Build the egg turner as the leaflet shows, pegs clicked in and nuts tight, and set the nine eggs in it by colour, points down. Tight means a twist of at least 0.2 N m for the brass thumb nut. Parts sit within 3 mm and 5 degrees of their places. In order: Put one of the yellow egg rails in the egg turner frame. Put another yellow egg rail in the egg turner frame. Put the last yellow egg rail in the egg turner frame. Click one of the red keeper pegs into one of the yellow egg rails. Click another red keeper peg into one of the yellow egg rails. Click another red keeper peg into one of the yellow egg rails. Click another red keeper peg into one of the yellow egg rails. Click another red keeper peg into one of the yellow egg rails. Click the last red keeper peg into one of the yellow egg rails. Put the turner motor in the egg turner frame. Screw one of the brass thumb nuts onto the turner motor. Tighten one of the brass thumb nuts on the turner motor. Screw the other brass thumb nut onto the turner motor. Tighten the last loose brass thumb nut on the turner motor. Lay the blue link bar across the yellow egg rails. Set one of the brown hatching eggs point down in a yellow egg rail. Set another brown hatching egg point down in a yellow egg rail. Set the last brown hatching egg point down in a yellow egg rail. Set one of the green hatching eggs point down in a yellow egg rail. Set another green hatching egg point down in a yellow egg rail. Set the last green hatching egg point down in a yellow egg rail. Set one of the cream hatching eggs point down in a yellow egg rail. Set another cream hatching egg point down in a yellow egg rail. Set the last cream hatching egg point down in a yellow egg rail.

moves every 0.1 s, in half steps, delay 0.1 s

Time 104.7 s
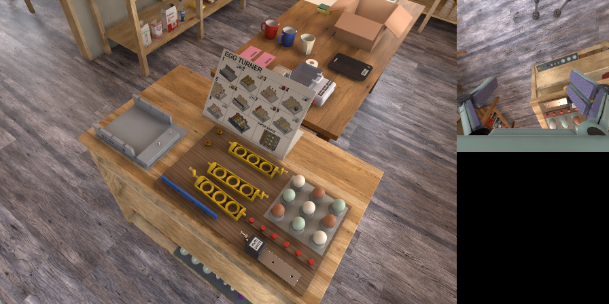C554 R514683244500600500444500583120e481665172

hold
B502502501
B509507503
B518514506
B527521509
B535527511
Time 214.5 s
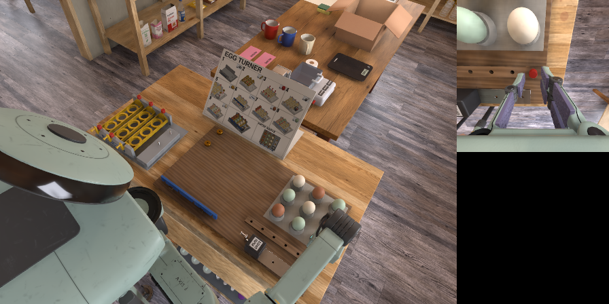C554 R578732317500600500580500440030e508686261

R500500500
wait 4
R500502500
hold
hold
hold
R500514500
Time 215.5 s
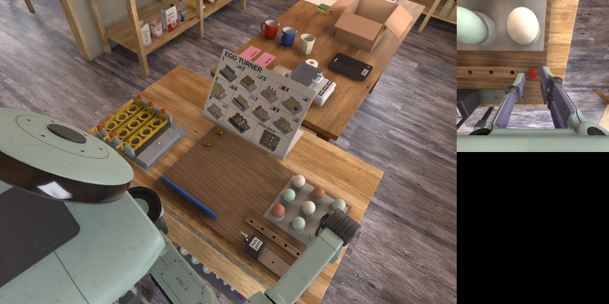C554 R578733317500600500580500440030e508686261

R500526500
R500528500
R502520499
R502510499
hold
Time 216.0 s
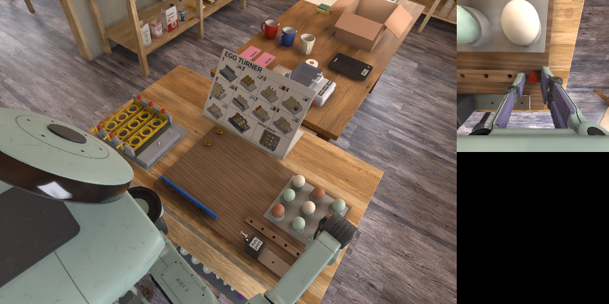C554 R578738317500600500580500440030e508688261

R500500500
R500500500500500500470
hold
hold
hold
hold
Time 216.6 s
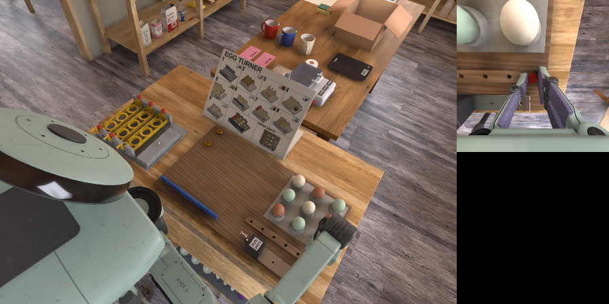C554 R578738317500600500580500440017e508689261

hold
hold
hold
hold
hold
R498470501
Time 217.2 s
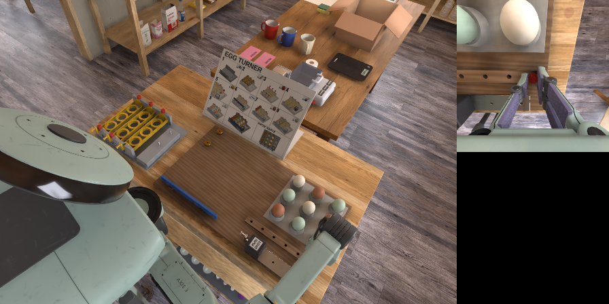C554 R578738317500600500580500440016e508689261

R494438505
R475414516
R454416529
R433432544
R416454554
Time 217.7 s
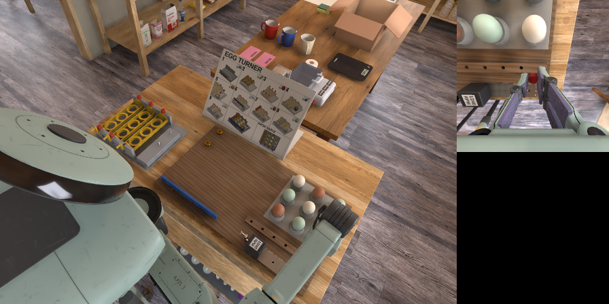C554 R573723320501600500580499440017e506681261

R406476561501498502500
R403488564
R403496564
R403500564
R401502565
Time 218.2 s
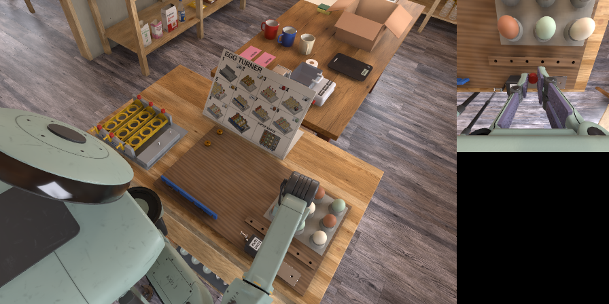C554 R550716335501600500581499441016e502674260

R403502564
R401502565
R401500565501498502500
R403500564
R401502565e535484541
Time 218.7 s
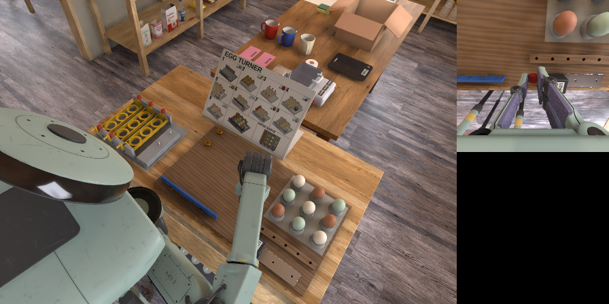C554 R525716351501600500581499441016e503668264

R401502565e553498553
R403502564e568508566
R401500565e574508584
R403500564e569500598
R403500564e569500615
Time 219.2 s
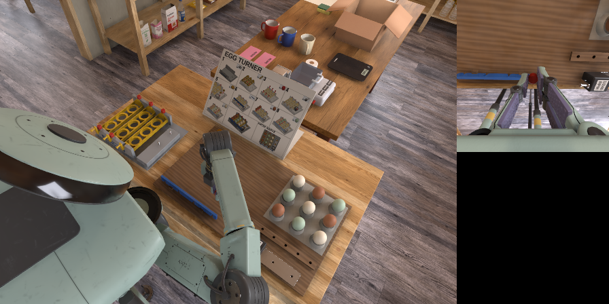C554 R500716367501600500581499441016e517666280

R400502566e566502635
R401502565501498502500e554500644
R403500564e543502657
R401500565e532512672
R401500565e512506669
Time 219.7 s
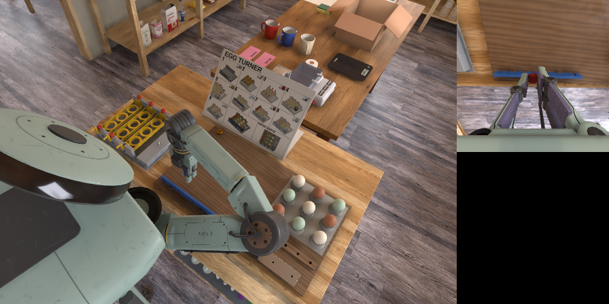C554 R474716384501600500582499442016e531664315

R401502565e492504665
R403500564e475506659
R401500565e462508654
R400500566501498502500e449516651
R401500565e439504629
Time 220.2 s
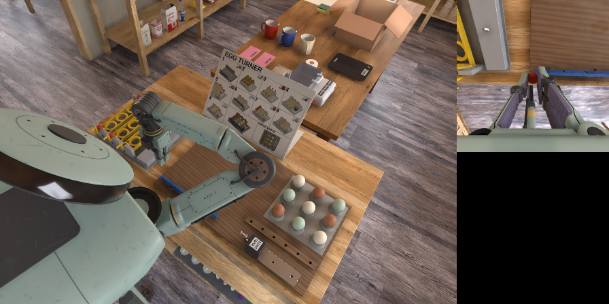C554 R449716400501600500581499442016e527665358

R403502564e432508617
R401502565e423512611
R403506564e421508595
R409512559e424500576
R419520552
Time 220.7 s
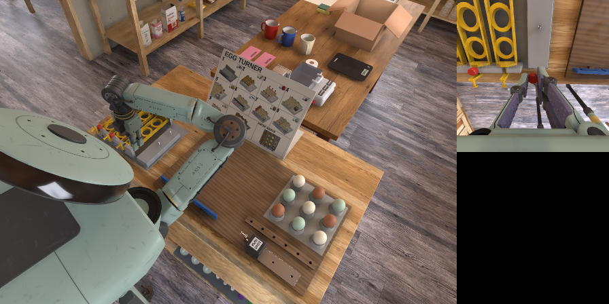C554 R424717416501600499582499443016e508667388

R447530536
R474534519
R493524508
hold
hold
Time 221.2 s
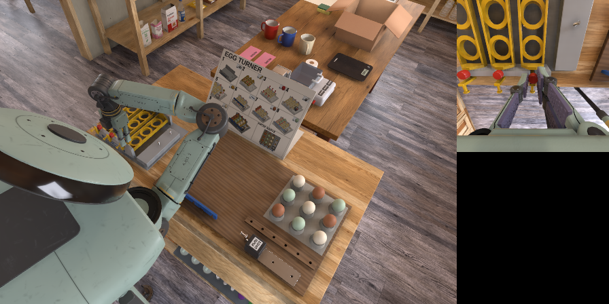C554 R412723424501600500582499443016e498668398

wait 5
R498502501
R498506501
R500508500
R500510500
R500510500
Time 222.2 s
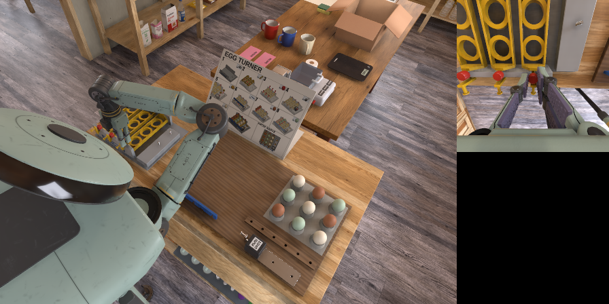C554 R412724424500600500582500443016e498668398

R500512500
R500512500501500502500
R500512500
R500514500
R500516500
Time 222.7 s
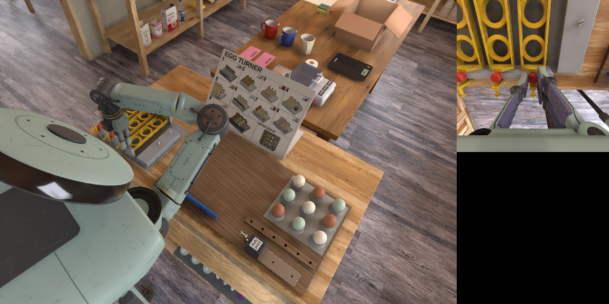C554 R412726424500600501582501443016e498669398

R500518500
R500516500
R500498500
hold
hold
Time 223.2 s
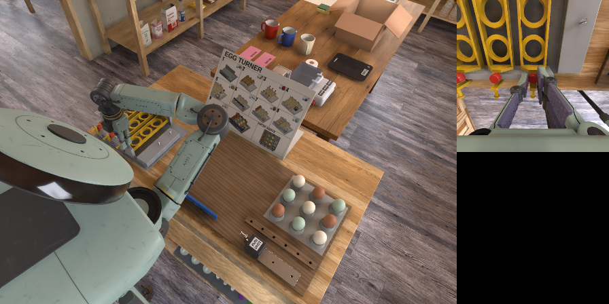C554 R412727424500600500582500443016e498669398

hold
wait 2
R500496500500500500514
R500496500500500500511
hold
hold
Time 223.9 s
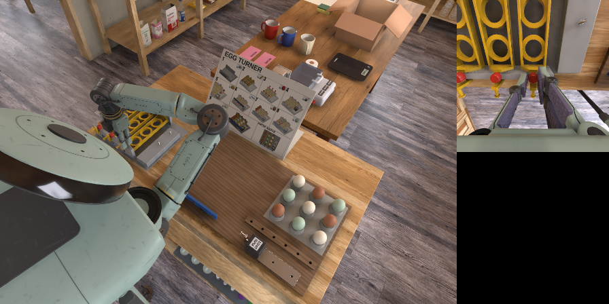C554 R412726424500600500582500443022e498669398

R500490500
R500464500
R511446492
R542448466500498500500
R573464444500492500536e569500445
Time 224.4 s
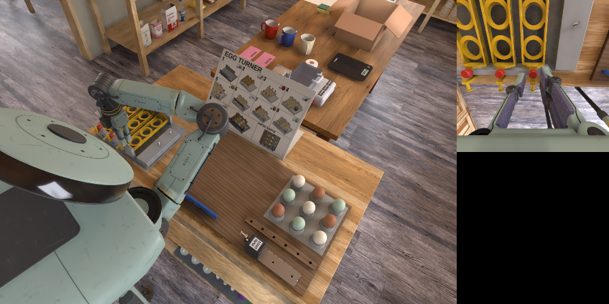C554 R412720424500600500582501443027e499666396

R591480431500480500500e583518434
R593492427499472498500e588534431
R593498424499466498500e581544428
R596500425497462500500e579542415
R594502426497460500500e575526396
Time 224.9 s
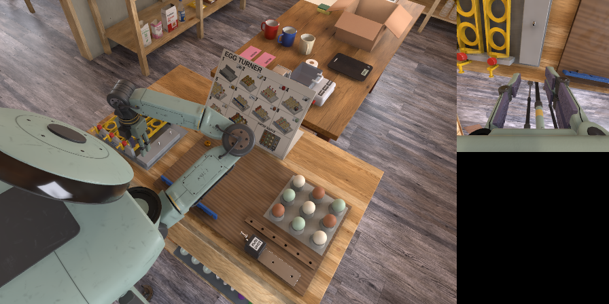C554 R434714407499600502591501459050e519671379

R594502426499460498500e567512372
R594502426498460497500e558502353
R596500427496460498500e545500338
R598500431497460500500e531508329
R602500436497458500500e517518327
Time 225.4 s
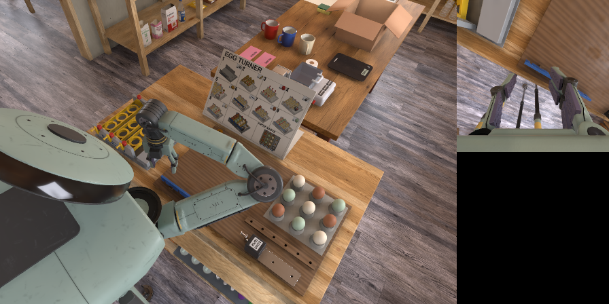C554 R458715388500600501600501492063e535675345

R605502440499458498500e499522330
R602502440499460498500e484526336
R598500434499462498500e469526342
R593500424499460498500e453526344
R583500417499460498500e437524353
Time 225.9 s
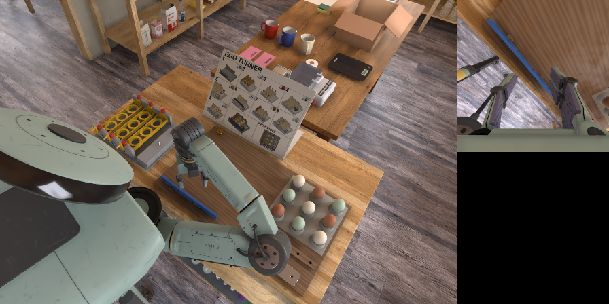C554 R484715372499600501596501528063e534682301

R581500411499460498500e426524361
R583500414499460498500e419524376
R589500418499460498500e416516395
R590502424499460498500e417504414
R595504423499462498500e420494427
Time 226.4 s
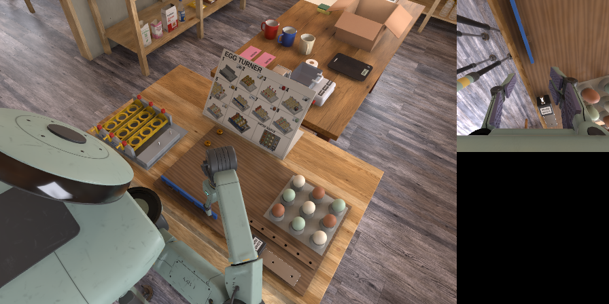C554 R506715350499600501580500559063e515689267

R594508426499466498500e423484442
R590516429499472498500e429474453
R581528438499482498500e432460465
R565540450e439456475
R538546470e457462485
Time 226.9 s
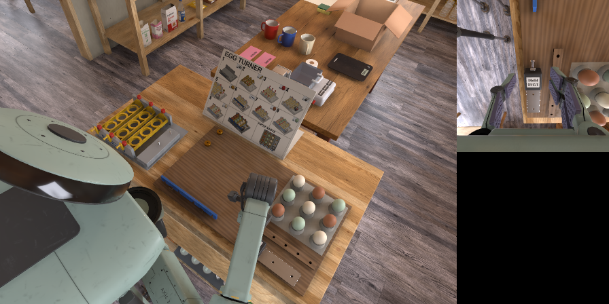C554 R529718332498600501561501579063e496685253

R518540487e472474493
R506520498e488486497
R502508499
hold
hold
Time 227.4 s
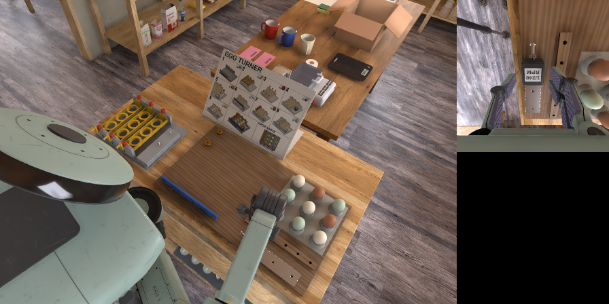C554 R534725328499600500561500579063e490679251

hold
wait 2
R500518500499498498500
R500538500
R500548500
R502546499
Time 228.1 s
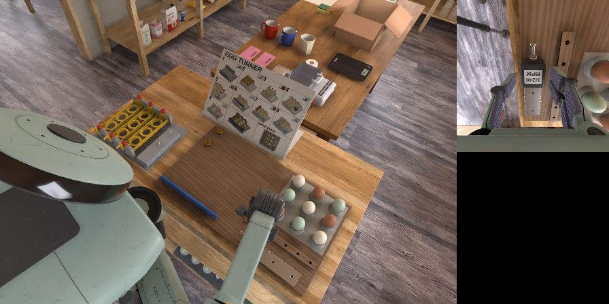C554 R534729328500600500560500580063e490681250

R500538500
R500526500
R500514500
hold
hold
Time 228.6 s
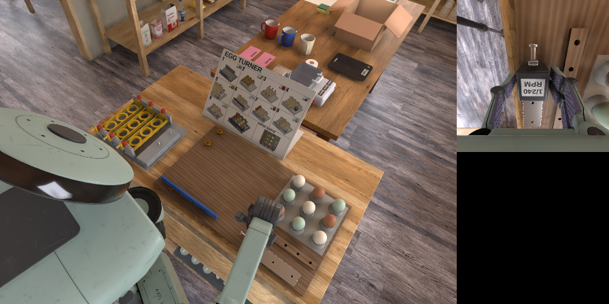C554 R534738328500600500560500580063e490685249

R500500500500498500460
R500500500500498500460
R501500502500500500460
R501500502500500500460
R500500500500500500460
R500500500500500500490
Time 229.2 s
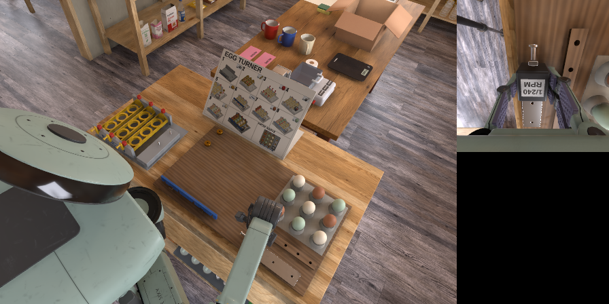C554 R534738328500600500560500580048e490685250

R500500500500500500490
R500500500500500500490
hold
hold
R500470500
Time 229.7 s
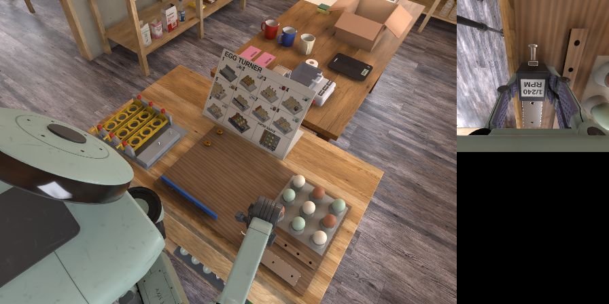C554 R534738328500600500560500580048e490685250

R495440504
R482416516
R465410530500498500500
R445424547500490500500
R430446561500482500500e516454525
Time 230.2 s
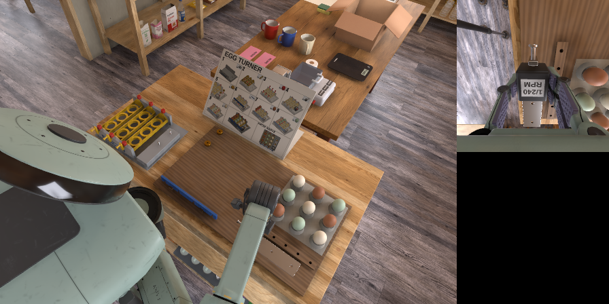C554 R529721332501600500559500581048e490678252

R426470564500472500500e526466528
R426484564501466502500e535478531
R427494563501462502500e543484535
R428498565501460502500e549482543
R428500565500460503500e552478551
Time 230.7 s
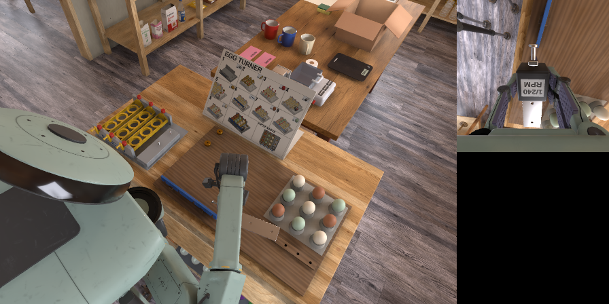C554 R510715349501600500535500594048e497669259

R427500563501462502500e553474558
R429500562501462502500e568490569
R428500565501460502500e581500587
R431500565501462502500e575494596
R431500565501462502500e574498612
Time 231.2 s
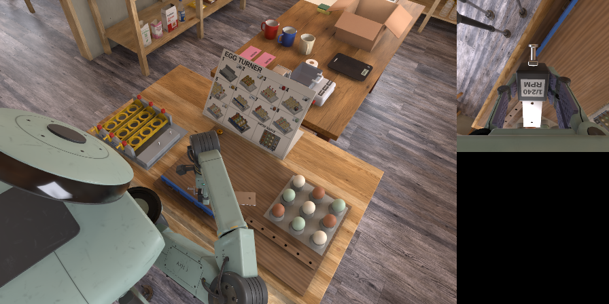C554 R492715365501600500500500600048e514665276

R426500564501460502500e567498622
R428500560501462502500e562506633
R426500562500462500500e548500641
R426498562500462500500e540508649
R427500563501460502500e523506649
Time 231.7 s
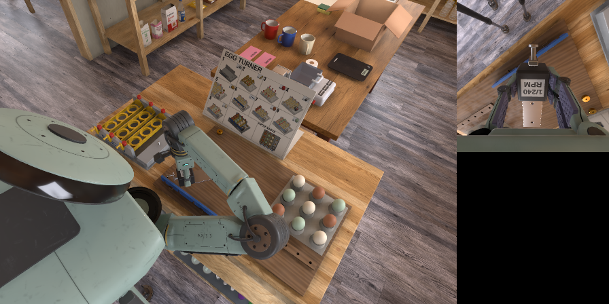C554 R473715381501600499467501594048e530664308

R427498563501462502500e514516651
R427500563501462502500e496508644
R427500563503462500500
R430500564503462500500e472504624
R429500562501462502500e469522630
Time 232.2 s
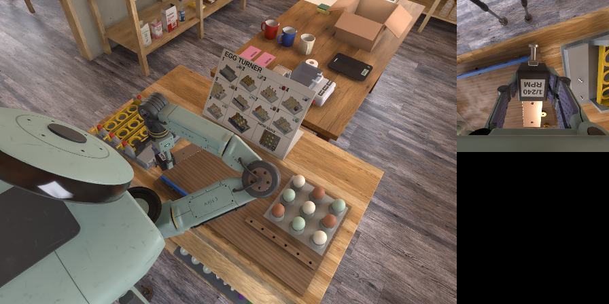C554 R454715397500600500436501577048e531665346

R427506566500464500500e457514621
R425514567502468499500
R429526562503478500500
R441538551503488500500
R464542532
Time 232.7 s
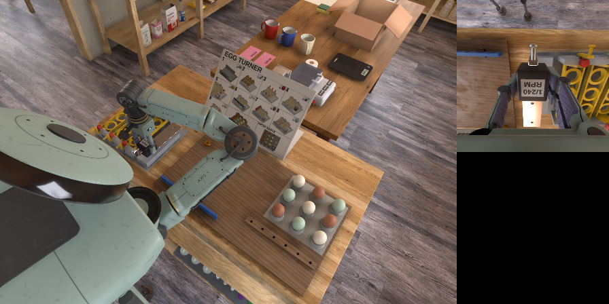C554 R436719414500600499418501558048e519667376

R487538512
R500522503
R503508500
hold
hold
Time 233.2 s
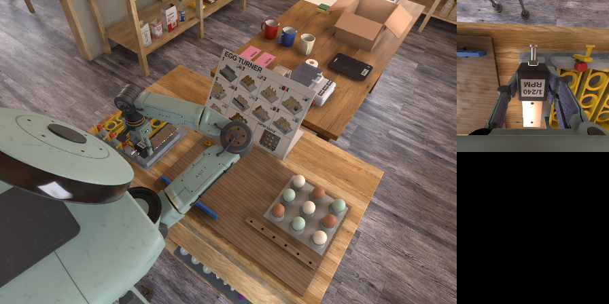C554 R433726417500600500418500557048e516669382

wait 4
R500502500500498500500
R500504500
R500508500
R500510500
R500512500
